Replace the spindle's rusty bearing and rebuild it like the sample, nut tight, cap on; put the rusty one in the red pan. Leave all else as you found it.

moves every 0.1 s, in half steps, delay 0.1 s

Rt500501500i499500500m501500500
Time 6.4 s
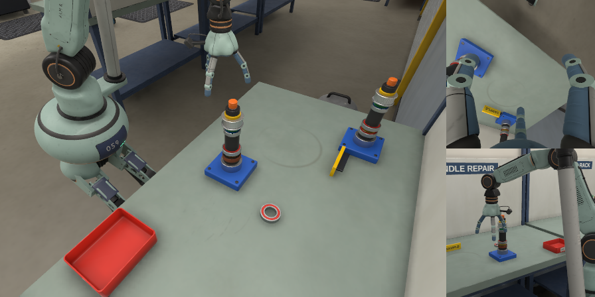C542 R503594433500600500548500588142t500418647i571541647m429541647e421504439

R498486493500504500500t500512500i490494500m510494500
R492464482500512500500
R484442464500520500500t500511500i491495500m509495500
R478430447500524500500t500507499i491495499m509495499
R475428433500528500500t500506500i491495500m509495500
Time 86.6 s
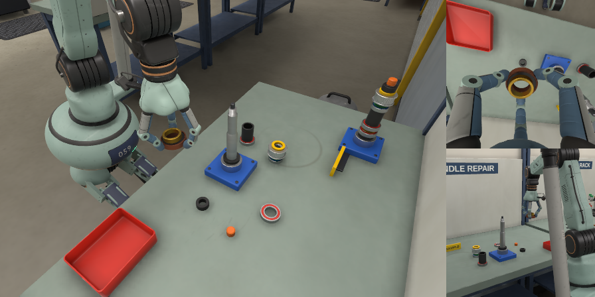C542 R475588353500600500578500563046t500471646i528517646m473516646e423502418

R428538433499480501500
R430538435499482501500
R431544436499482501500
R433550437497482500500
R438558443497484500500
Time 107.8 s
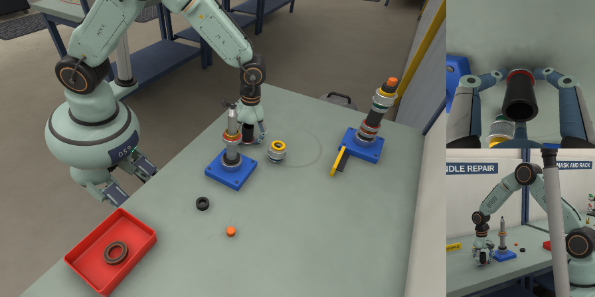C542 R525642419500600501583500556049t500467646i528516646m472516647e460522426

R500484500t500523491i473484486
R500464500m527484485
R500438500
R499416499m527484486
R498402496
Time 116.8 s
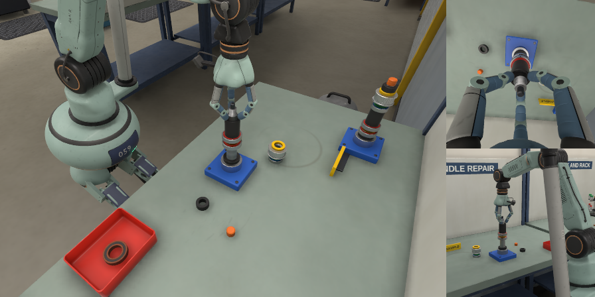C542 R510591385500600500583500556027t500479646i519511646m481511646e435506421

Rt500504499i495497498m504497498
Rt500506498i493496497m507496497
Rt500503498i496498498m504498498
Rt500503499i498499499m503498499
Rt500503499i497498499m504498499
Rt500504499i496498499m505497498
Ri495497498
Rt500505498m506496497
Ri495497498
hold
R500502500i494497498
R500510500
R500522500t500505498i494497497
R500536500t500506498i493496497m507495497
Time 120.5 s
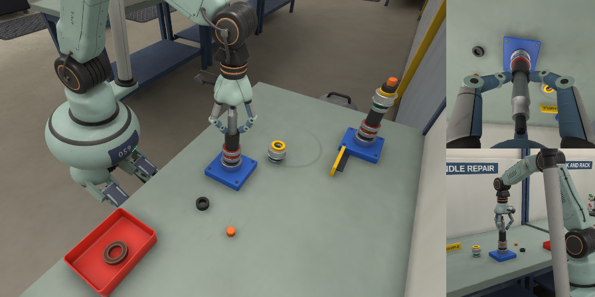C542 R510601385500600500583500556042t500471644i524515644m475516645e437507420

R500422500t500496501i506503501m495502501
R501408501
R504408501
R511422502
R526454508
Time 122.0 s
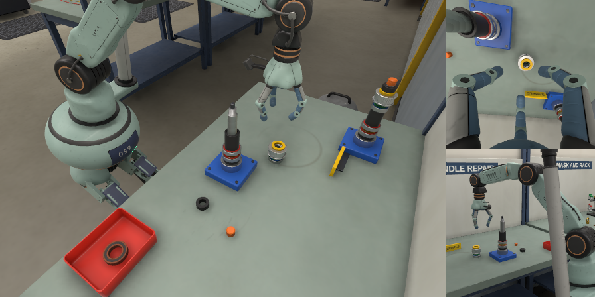C542 R541600395499600500583500555068t500458646i536521646m464521646e460524419

R519596506
R510576504
R504550501
R500528500
R500512500
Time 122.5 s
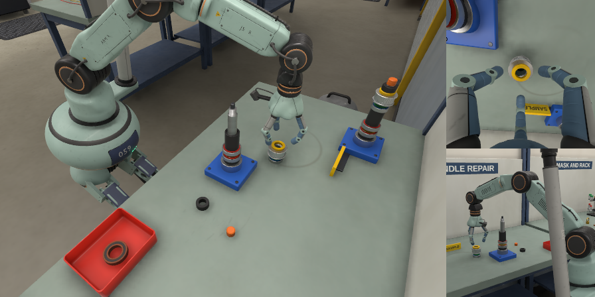C542 R546622397500600500583500556068t500458646i536521646m464521646e467532418

R500504500
R500502500
hold
hold
R500522500t500499500m499500500
R500544500
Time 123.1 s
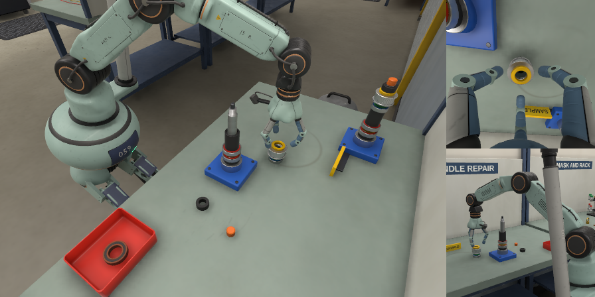C542 R546624397500600500583500556068t500458646i536521646m464521646e467533418

R500564500
R500570500
R500560500
R500540500
R500520500
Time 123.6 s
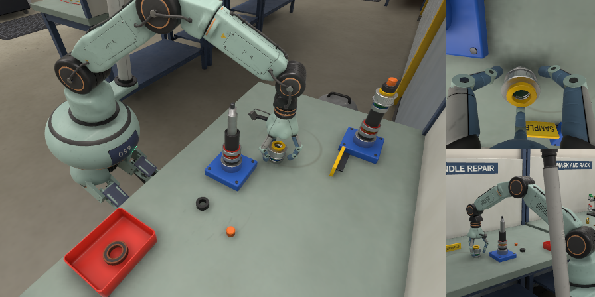C542 R546639397500600500583500556069t500457646i536521646m463521646e471538417

R500506500
hold
hold
R500502500t500511500i490494500m510494500
R500504500
Rt500511500i490494500m510494500
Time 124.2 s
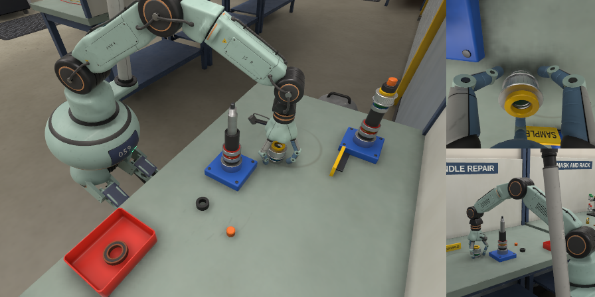C542 R546642397500600500583500556060t500462646i533519647m467519646e472540417

Rt500511500i490494500m510494500
Rt500503499i496498499m504498499
Rt500511496i486492494m514492494
Rt500520491i474485485m525486486
R500498500t500526487i468481479m532482480
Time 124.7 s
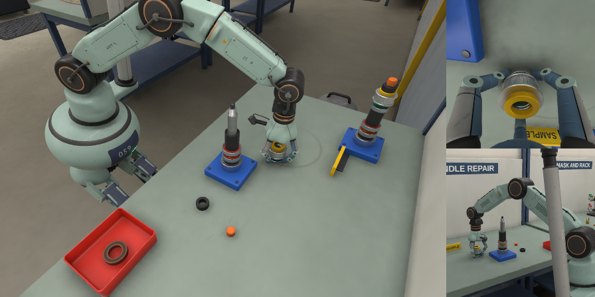C542 R546642397500600500583500556042t500471646i525514646m475514646e472540417

R500482500t500525488i469482480m531483481
R500464500i469482481
R500438500
R499418501
R496400499
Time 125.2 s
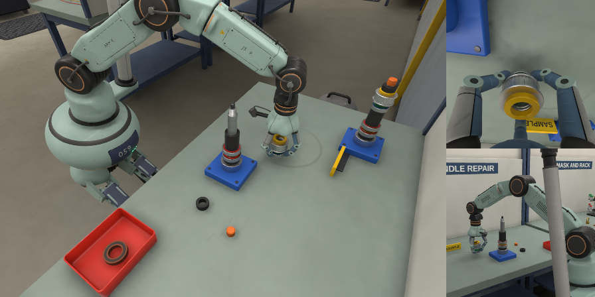C542 R546633397500600500583500556039t500473645i524514645m476514645e470537418

R491394497
R486392495
R481394494
R474396490
R467400488
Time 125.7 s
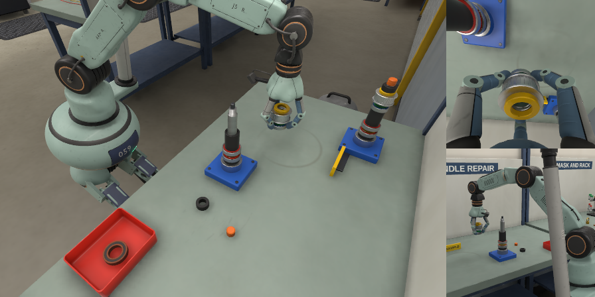C542 R543604396501600500583499556039t500473645i524514645m476514645e462526419

R457404485
R447410484
R440422480
R431438477
R420460472
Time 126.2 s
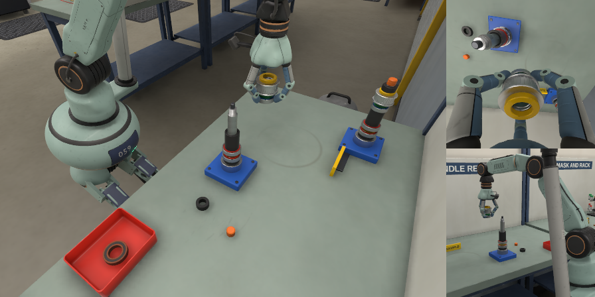C542 R529581391501600500583499556039t500473645i524514645m476514645e449514420

R413480471
R425494474
R446500482
R473500491
hold
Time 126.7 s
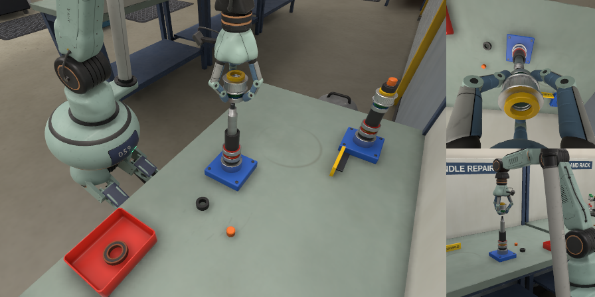C542 R510578385501600500583499555039t500473645i524514645m476514645e433505422

hold
hold
R500516497t500528485i465478475m536480476
R498536496t500533481i460475468m541477469
R499546499t500534480i459475467m542477467
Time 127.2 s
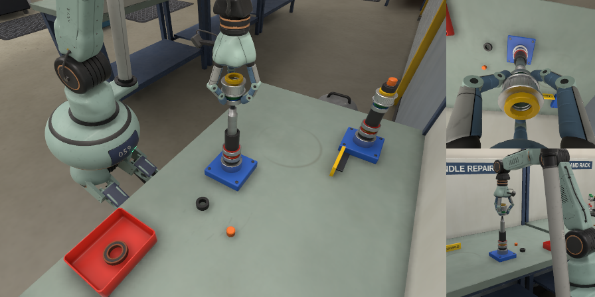C542 R510580384500600500583500556039t500473645i524514645m476514645e433505422

R500548500
R500550500i459475466
R500550500
R499550501
R499560501i458476467m540476468
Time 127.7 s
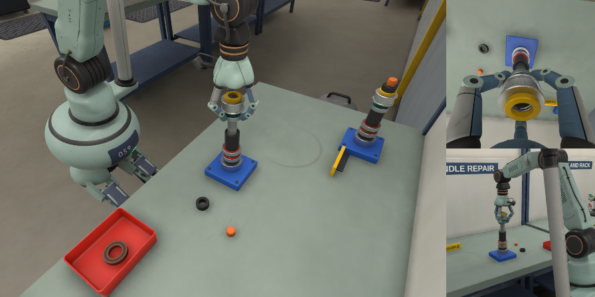C542 R510592384501600500583499556038t500474645i524513645m477514645e435506421

R500562500
R500554500500500503500
R499548499
R500544500
R500534500
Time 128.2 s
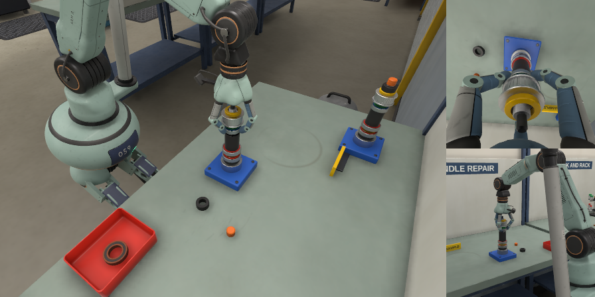C542 R510602384500600500583500556038t500474644i524514645m477514645e437508420

hold
hold
R500510500t500526487i466480478m533481479
R500502500t500510496i487492495m513493495
R500500500t500499500i501500500m499500500
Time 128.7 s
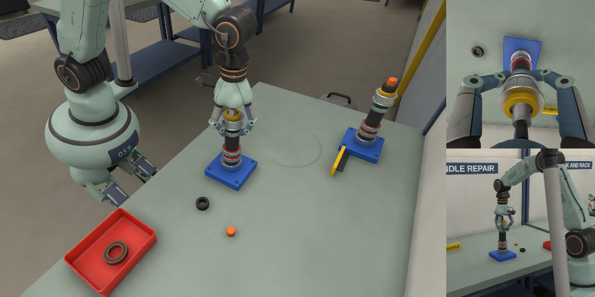C542 R510604384500600500583500556038t500473645i524514645m476514645e438508420

Rt500497500i502501500m498501500
R499500499t500496500i504502500m497502500
R499498499t500487501i511506501m489506501
R500494500t500487502i513507501m487507501
R500490500t500490501i509505501m491505501
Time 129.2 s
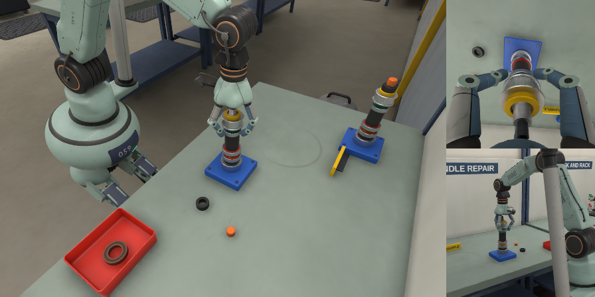C542 R510603384500600500583500556055t500464645i531518646m470518646e438508420

R500486500i503502500
R500478500t500499500
R500460500
R500440500
R500416500
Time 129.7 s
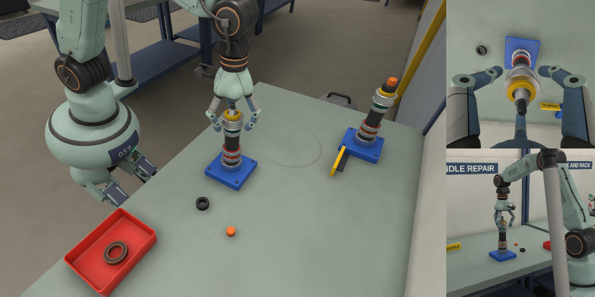C542 R510596384500600500583500556069t500457646i537521646m463521646e436507420

R500402500
R497410494
R491436486
R480470468
R470502453
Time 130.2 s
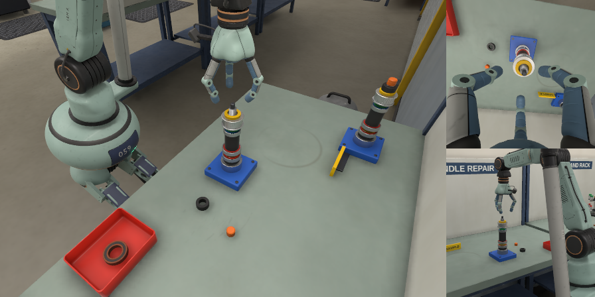C542 R508574382500600500583500555069t500457646i537521646m463521646e432504422

R461532439
R455554428
R455570425
R458578434
R464588445
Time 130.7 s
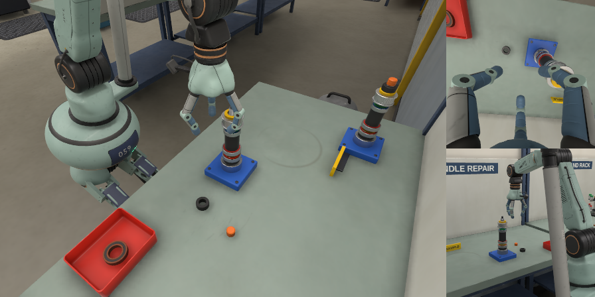C542 R497587364500600500583500556069t500457646i537521646m463521646e431505418

R470596453
R477602463
R482604472
R488606481
R494602489
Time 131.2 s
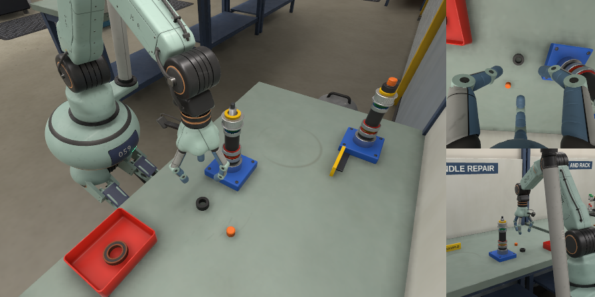C542 R490614354499600500583500556069t500457646i537521646m463521646e436510409

R497582494
R499554499
R499530501
R501514501
R500506500
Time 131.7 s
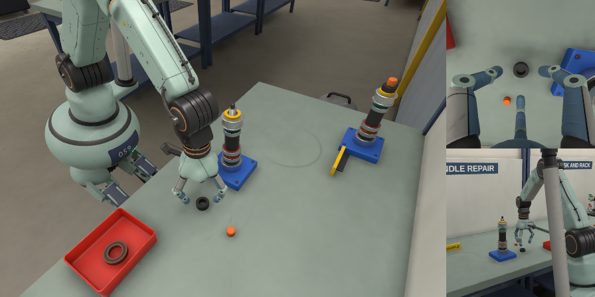C542 R490631353499600500583500556069t500457646i537521646m463521646e441516403

R500502500
hold
hold
R500522500t500505500i496498500m504498500
R500544500
R500548500i496498500m504498500
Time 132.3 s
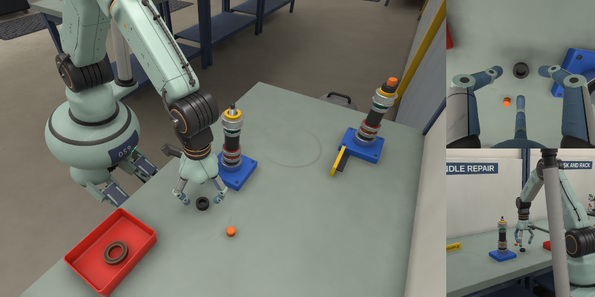C542 R490633353500600500583500556068t500458646i536521646m463521646e442517402

R500540500t500505500i496498500m504498500
R500522500i496498500m504498500
Ri495497499m505497499
R500500500t500515495i480489493m519488493
Rt500505499i493496499m506496499
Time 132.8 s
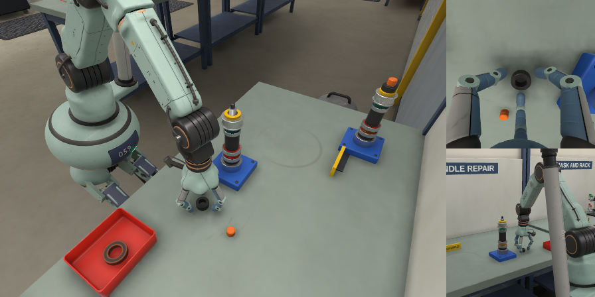C542 R490641353499600500583500556054t500465646i530518646m470518646e445521399

Rt500502501i499499502m501500502
R500502500t500503503i507504503m494504503
R500504500t500501500i499499500m502499500
Rt500507498i490494497m510494497
Rt500505500i491495500m508495500
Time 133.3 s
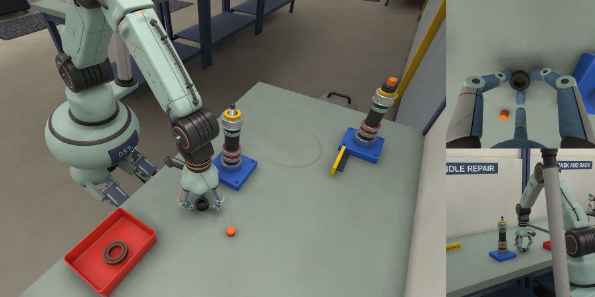C542 R490642353499600500583500556040t500474646i525515646m475515646e445521399

Rt500507501i495497501
Rt500502499i499500499m501500499
Rt500505497i494496496m507496496
R500500500500496500500t500507495i490493493m511493493
R500486500500482500500i490494495m510494495
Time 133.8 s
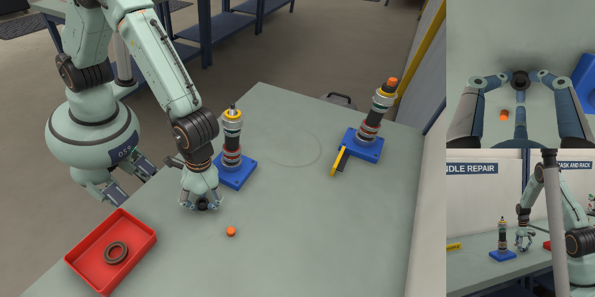C542 R490642353500600500583500556031t500476646i520512646m480512646e445521399

R500466500500466500500t500510496i489494495m512493495
R501440501500456500500t500510497i489494496m511494496
R501416501500452500500
R502402504500448500500
R503398508501446499500
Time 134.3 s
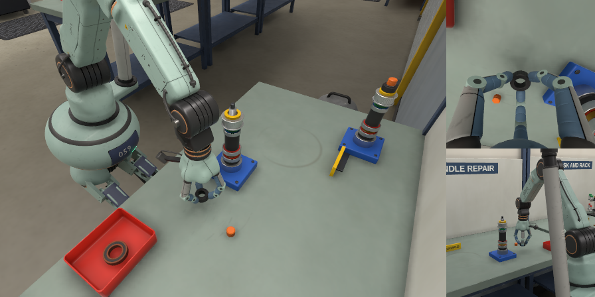C542 R490629353500600500562501579030t500477646i519511645m480512645e441516404

R508398512501446499500
R512398517500444500500
R516400523500442500500
R520404532501438501500
R524410539501434501500
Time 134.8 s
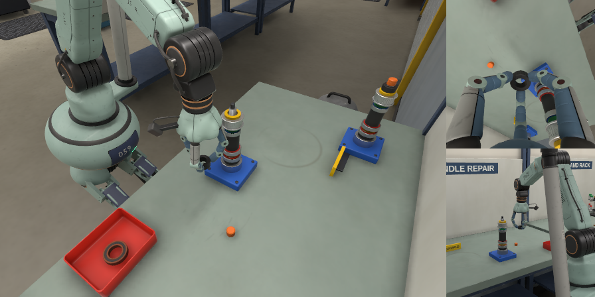C542 R492602357501600500514500599030t500477646i519511646m480512645e433508413

R530414547500432500500
R535424554500434500500
R538436559500436500500
R544458568500438500500
R548476575500438500500
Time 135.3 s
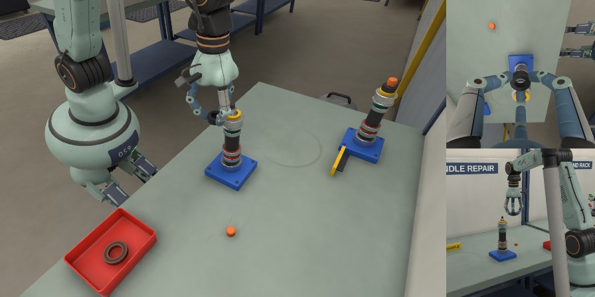C542 R501580370500600499453501588030t500477646i519511646m480512645e430504420

R541492565503448500500
R529502546503466500500
R515502522501482499500
hold
hold
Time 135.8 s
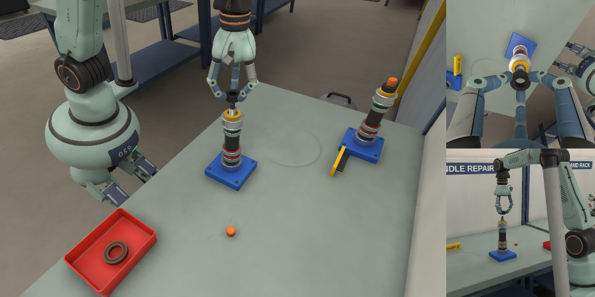C542 R510577385500600500423500563030t500477646i519511646m480512645e432505422

hold
R500512500
R499524499
R499528499
R500528500
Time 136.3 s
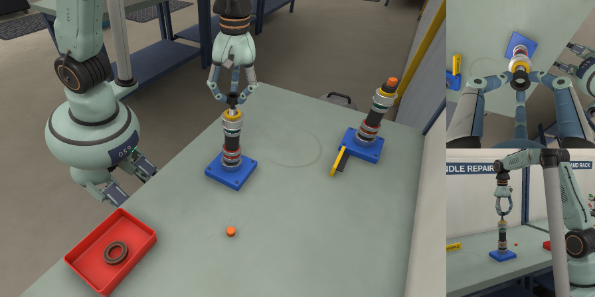C542 R510580385500600500422500562030t500477646i519511646m480512645e433505422

R500528500
R500524500500504500500
R500514500500524500500
R501504501500548500500
R500504500500578500500
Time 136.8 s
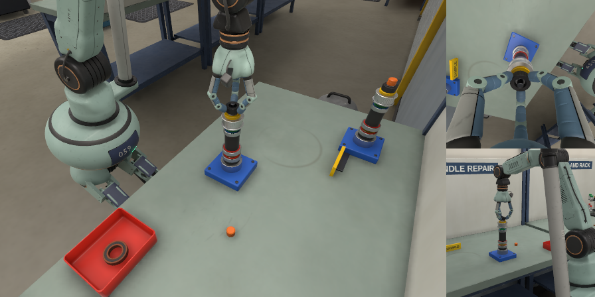C542 R510586385500600500427500568030t500477646i520511645m480512645e433505422

R500504500501604501500
R500504500501616501500
R500504500500618503500
R500502500499616501500i488494495m511492495
R500504500500616500500
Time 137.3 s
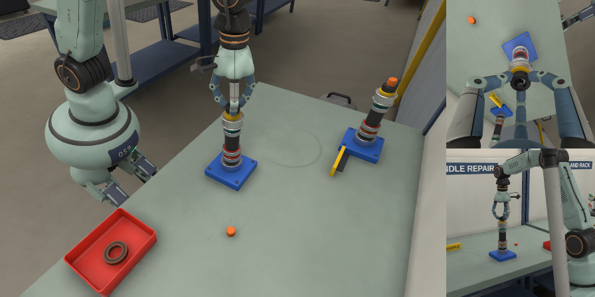C542 R510586385500600500510500600030t500477646i520511646m481512645e434505422

R500504500500616500500
R500504500501616501500
R500504500501616501500
R500504500500618500500
R500504500500616500500
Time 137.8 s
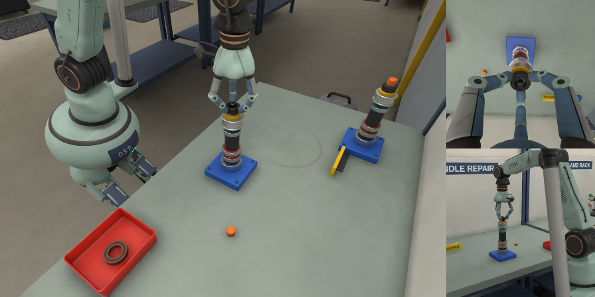C542 R510586385500600500592500539030t500477646i520511646m481512645e434505422

R500504500500616500500
R500504500501616501500
R499502501501618501500
R499504501500616500500i487495495m510492495
R499504501500616500500
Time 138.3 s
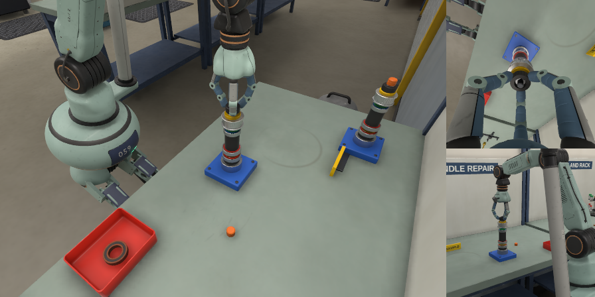C542 R510586385500600500578500437030t500477646i520511646m481512645e434505422

R500502500500616500500
R500504500501616501500
R499504501501616501500
R499504501500618500500
R499504501499616501500
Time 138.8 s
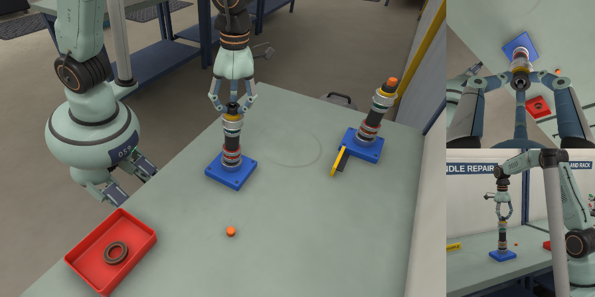C542 R510586385500600500481500402030t500477646i519512646m480512645e434505422

R499502501501616501500
R500504500501616501500
R499504501500616500500
R499504501499616501500
R500504500501610501500
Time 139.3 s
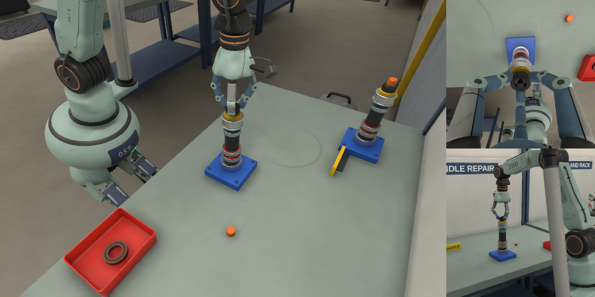C542 R510586385501600500405500470030t500477646i519512646m480512645e434505422

R500504500500570500500
hold
hold
hold
R501502501501494501500t500504499i494497498m506496498
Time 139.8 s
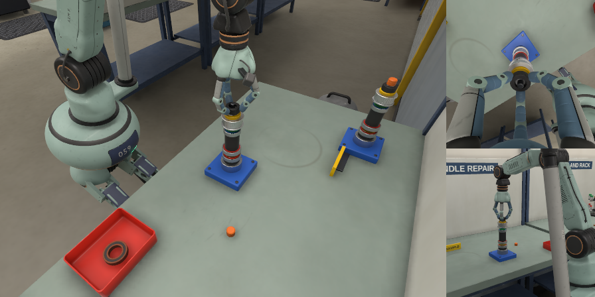C542 R510586384501600499402501522030t500477646i519512646m480512645e433505422

R501502501501480501500t500499500i499500500m501500500
R500502500500448500500t500498500i502501500m498501500
R499502501500418500500t500497500i503501500m498502500
R499500501500400500500
R500500500500394500500
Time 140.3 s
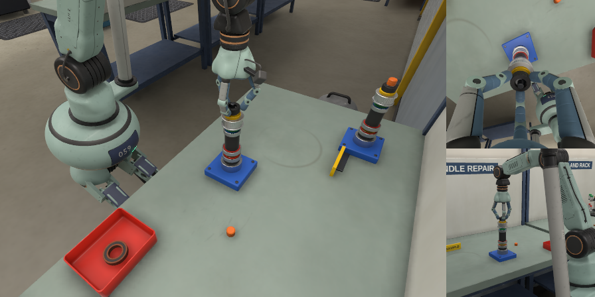C542 R510586385500600500401500485035t500474646i521514646m478512646e434505422

R500500500500390500500i501500500
R500500500500390500500t500499500i502500500m499500500
R500500500500390500500
R500500500500390500500t500499500m499501500
R500500500500388500500m499501501
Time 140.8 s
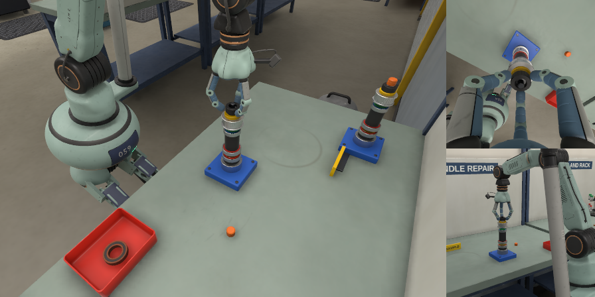C542 R510586385500600500461500408038t500473646i523514646m477513646e434505422

R500500500500390500500t500499501i501500501
R500500500500390500500
R500500500501390501500
R500500500501390501500
R501500499501390499500
